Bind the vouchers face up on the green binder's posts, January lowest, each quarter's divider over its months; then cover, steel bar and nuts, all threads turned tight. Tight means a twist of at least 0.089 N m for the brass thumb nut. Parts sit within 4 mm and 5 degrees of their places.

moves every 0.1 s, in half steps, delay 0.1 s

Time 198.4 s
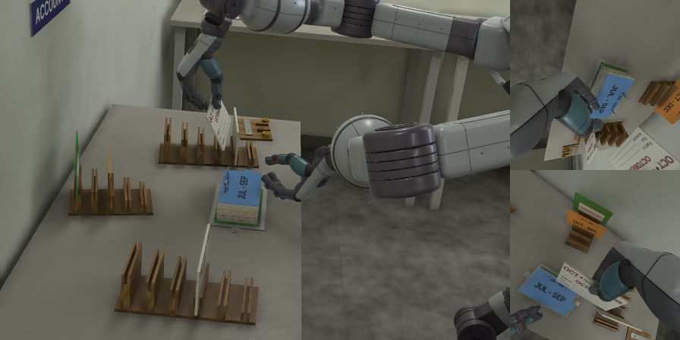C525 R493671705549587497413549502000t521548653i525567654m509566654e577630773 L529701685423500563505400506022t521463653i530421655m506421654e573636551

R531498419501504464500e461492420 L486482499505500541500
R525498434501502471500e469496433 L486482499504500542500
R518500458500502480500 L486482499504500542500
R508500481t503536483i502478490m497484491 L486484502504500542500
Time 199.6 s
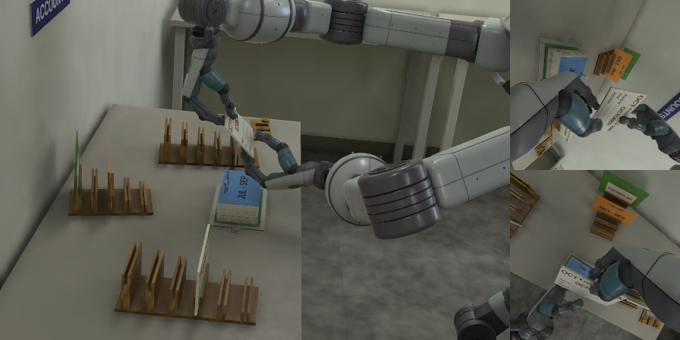C525 R500670689569572496428569504000t520548653i535566655m511568654e571629759 L517685686438453562561421501022t521463653i530421655m506421654e575649552

hold
Rt508536483m504484491
L500498500
hold
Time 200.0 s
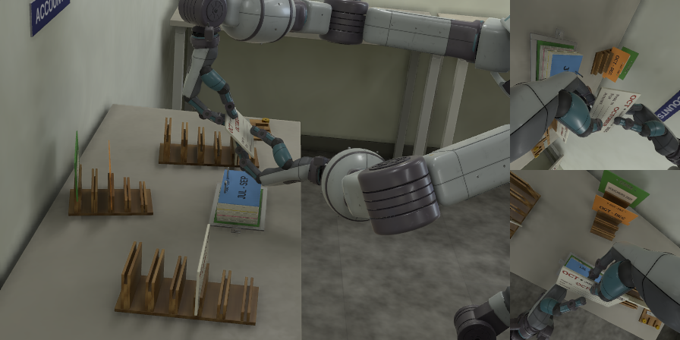C525 R500670689569572496428569504000t519548653i536566655m507568655e571629759 L515684686437453562561421501022t521463653i530421655m506421654e574649552

Ri494483493m498481490
hold
L500502500499498502500t500499500i500502500m500501500
Rt509536483i494482491m505484491 L500504503494490505500t500496500i500505500m500504500
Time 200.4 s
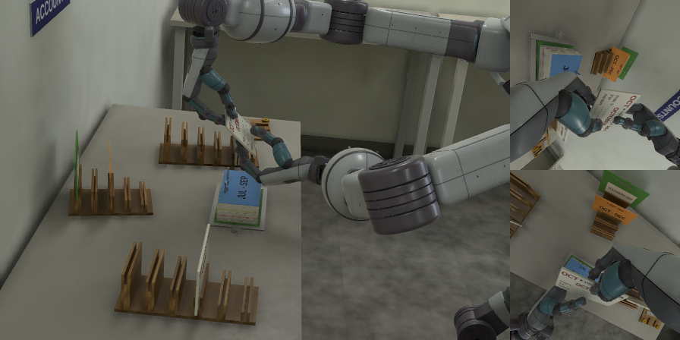C525 R500670689569572496428569504000t518548653i535566655m502567654e571629759 L515684686437453562561421502022t521463653i530421655m506421654e574649553

L503504507489482509500
L501504508491482509500t500496500i500505500m500504500
Rt507535484i497480491m500482491 L500502507495488506500t500497500i500505500m500504500
Lt500497500i500505500m500504500
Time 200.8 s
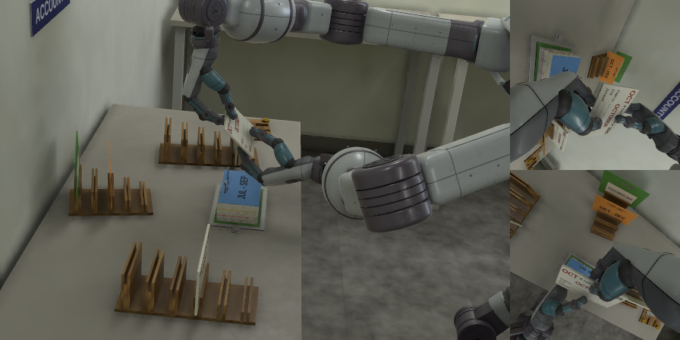C525 R500670689569572496428569504000t520549653i532567655m509568654e571629759 L515685687434454559564424512013t521459653i530426655m506425654e572651559

L500500500500496500500t500497500i500506500m500504500
Ri493483492m495481488 Lt500496500i500506500m500504500
L502500501500500500500i500506499m500504500
Lt500496500i500502499m500505500
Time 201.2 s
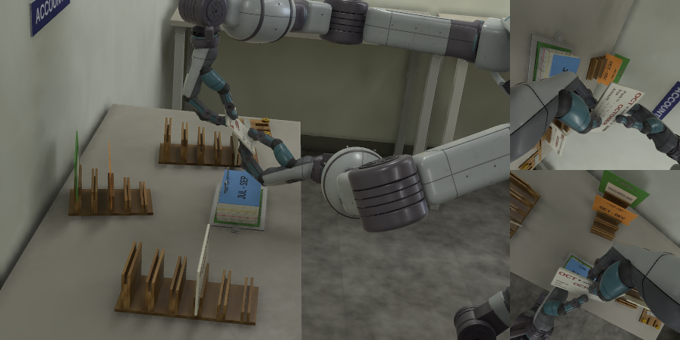C525 R501670689569572496428569504000t522548653i537565654m512568655e571629759 L515685687433453557564424514004t521455653i530432655m506430654e571652559

Lt500501500m500505500
R500500500501500498500 Lt501487496i499510497m500503499
Lt503473489i499519492m500506495
Rt506536483m496481489 Lt505462482i499525488m501509494
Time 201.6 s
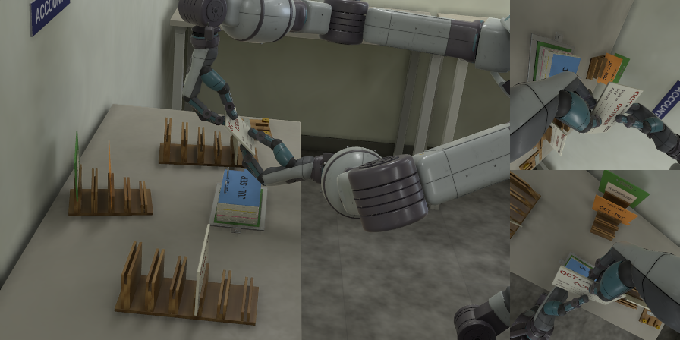C525 R501670689569572496428570504000t521548653i536565654m511568655e571629759 L515685687433453558564425514000t521455653i530434655m506434654e571652559

Rt503519493i496491496m498490495
R500500500500502500500t501500500i500501500m500499500 L500500500499498502500i498525488m501511494
Rt500499500m501500500 Lt506465484e496494505
R500500500500500500500m500500499 L500500500500500500500
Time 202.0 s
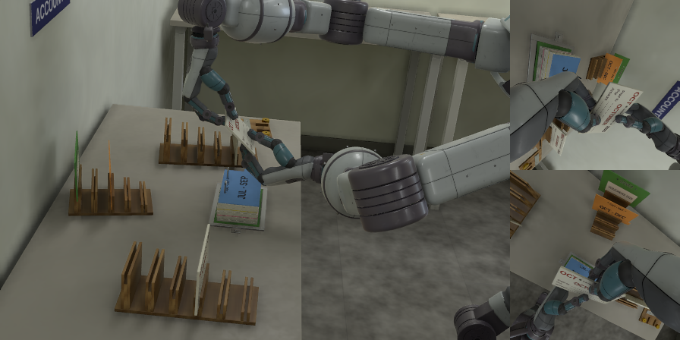C525 R501670689570572496428570505001t521547653i535566654m511569655e571629759 L515685687433453557565425514000t520453652i529435655m506433654e571652560

R496496499t500500499i500501500m500500499 L502502501
R490490500m500501500 L506508499500500497500
R482482497499498504500t501496500i500506500m500505500 L510512500500502493500
R476478495500500510500t501493500i499508500m500507499 L514516498501502486500
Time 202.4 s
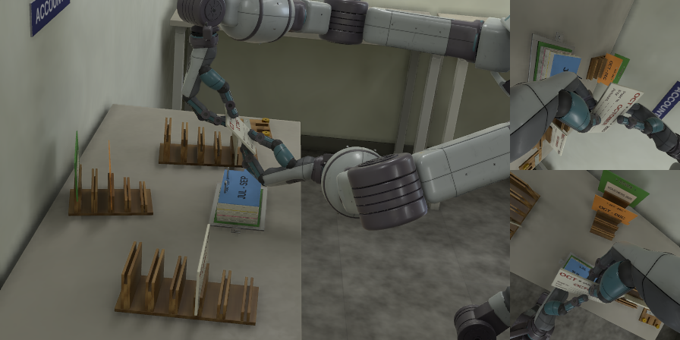C525 R499669689569572496428570504004t521545653i536567655m511571655e570628757 L516686687432454557564424514000t521453652i530435655m506433654e571651560

R475480490502500521500m498506499 L516516499501502478500
R476486485503500530500t500498500i499504500m498502500 L513516499501502468500
R481492482503500537500 L508514499501504464500
R482494480502500538500 L508514499501504461500
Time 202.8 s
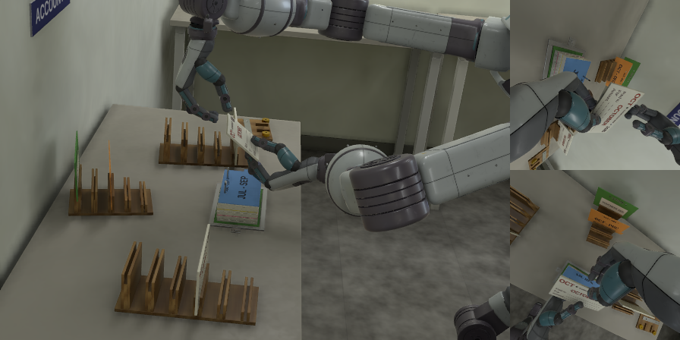C525 R494666686558582497419558505016t522539653i534575654m509577655e571626759 L518690687426465558550414512000t521453652i530435655m506433654e572649557

R481496479501500540500i499500500m500499500e514492532 L508516496501504461500e501458486
R481496479501500540500 L508516499502504460500
R482496480502500541500 L507514497502504460500
R482498480504500540500 L507514497501504461500
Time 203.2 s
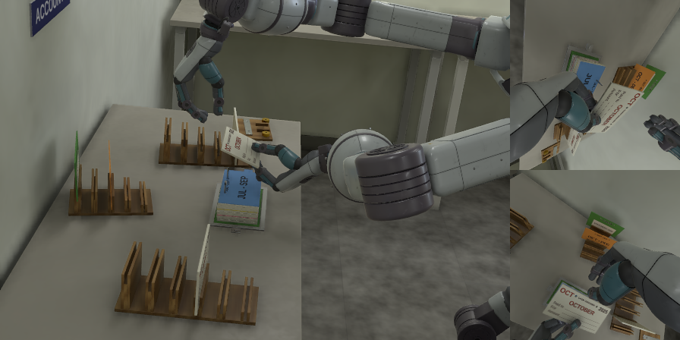C525 R489666682534594498406534505015t522540653i534575654m509576655e573625765 L520694686421485560526404509000t521453652i530435655m506433654e572641554

R484498478502500538500 L505514496501504461500
R482498477501502540500 L504516498501504461500
R482500480501502540500 L504516498501504461500
R484500481502500538500e508504516 L504514498501504464500
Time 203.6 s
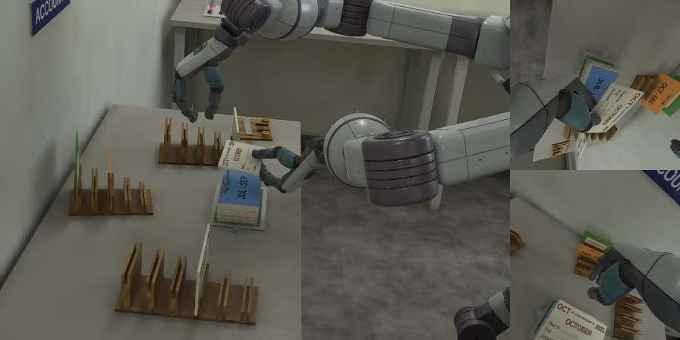C525 R484665678507600500400507506015t522540653i533575654m509576655e575626768 L521698686421505561500400507000t521453652i530435655m506433654e573633552

R487500483502500531500 L504510498501504471500
R491498486501500523500 L501506498500502480500
L500504500500502490500
R497502498499500504500
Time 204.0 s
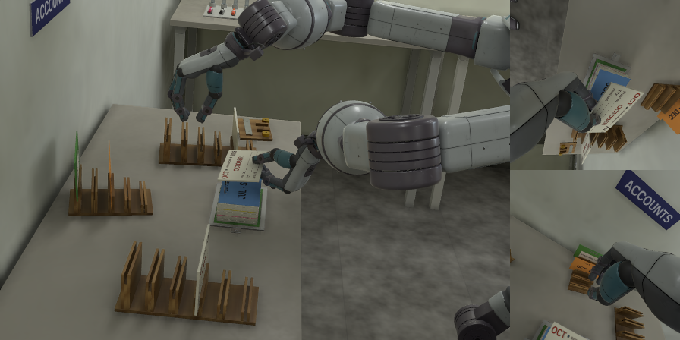C525 R481665675487599501401487506015t522540653i533575654m509576655e576627770 L522700686424518563482402506000t521453652i530435655m506433654e573628551

hold
R500500500
hold
Lt507464484m500511495
L500502500498498496500
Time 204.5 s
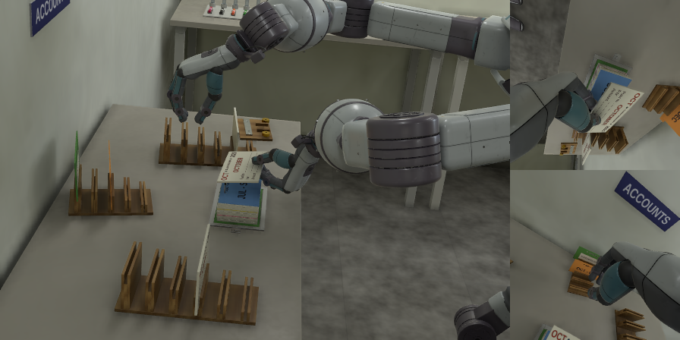C525 R481665675486599501401486506015t522540653i533575654m509576655e576627770 L522701686425518563481402506000t521453652i530435655m506433654e573628551

L500506503499494492500
L501510506498490489500
L500516507498490489500
L499518504499492492500
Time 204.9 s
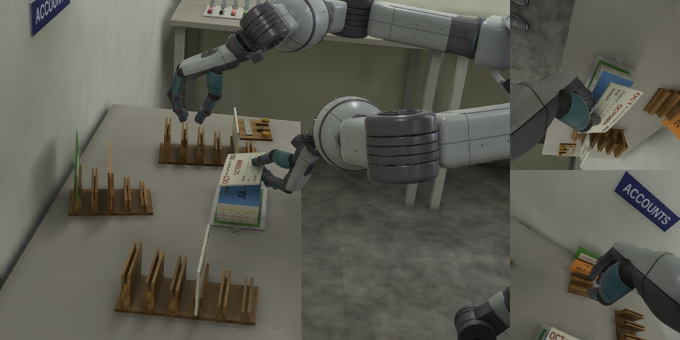C525 R481665675487599501401487506015t522540653i533575654m509576655e576627770 L522702686423523560476403506000t521453653i530435655m505433654e571627554

L499518502501496496500
L499514502
L496510502
L496506505
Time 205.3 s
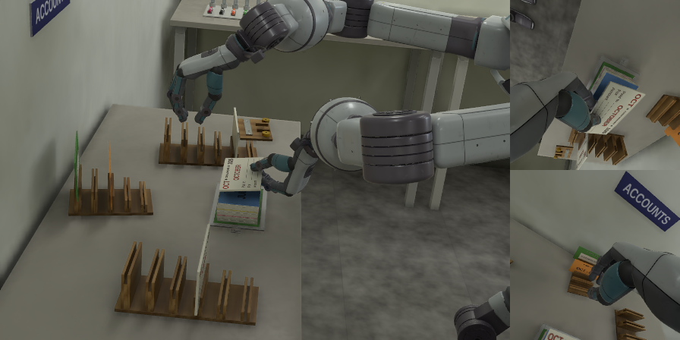C525 R481665675487599501401487506015t522540653i533575654m509576655e576627770 L521706687422525558473404505000t521453653i530435655m505433654e571629556

L496506505
L499504502
L501504498
hold
